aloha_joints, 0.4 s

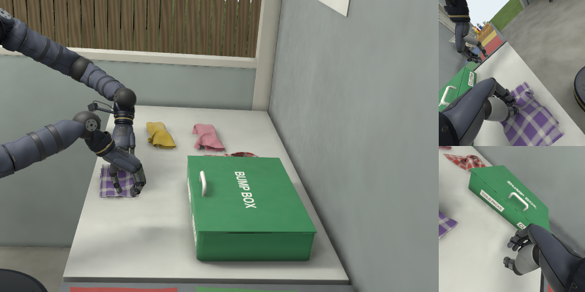R joints 37 43 -42 104 36 -71 33, 573 -219 118, 0 0 -100, 99 17 0, 21, tips 15 29 124, 21 65 125, 4 65 125, -13 66 122, -27 67 109. L joints 55 28 -72 87 81 -58 -38, 508 20 67, 0 1 -100, -8 100 1, 0, tips 15 -38 126, 20 -53 126, 4 -53 126, -13 -47 122, -27 -49 109. Torso joints 747. Base. Camera 773 -1542 832, 3 92 -39, 100 0 8
[0.959, 0.494, -1.251, 1.522, 1.409, -1.009, -0.655, 0.00, 0.015, -0.038, 0.126, 0.020, -0.053, 0.126, 0.004, -0.053, 0.126, -0.013, -0.047, 0.122, -0.027, -0.049, 0.109, 0.646, 0.749, -0.739, 1.816, 0.635, -1.240, 0.570, 0.22, 0.015, 0.029, 0.124, 0.021, 0.065, 0.125, 0.004, 0.065, 0.125, -0.013, 0.066, 0.122, -0.027, 0.067, 0.109, 0.747, 0.000, 0.000, 0.000]

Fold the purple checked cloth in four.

[1.000, 0.529, -1.221, 1.599, 1.415, -1.054, -0.565, 0.00, 0.017, -0.061, 0.117, 0.020, -0.042, 0.122, 0.005, -0.045, 0.123, -0.013, -0.048, 0.122, -0.027, -0.049, 0.109, 0.646, 0.749, -0.739, 1.816, 0.635, -1.240, 0.570, 0.21, 0.015, 0.029, 0.124, 0.021, 0.064, 0.125, 0.004, 0.065, 0.125, -0.013, 0.066, 0.122, -0.027, 0.067, 0.109, 0.747, 0.000, 0.000, 0.000]
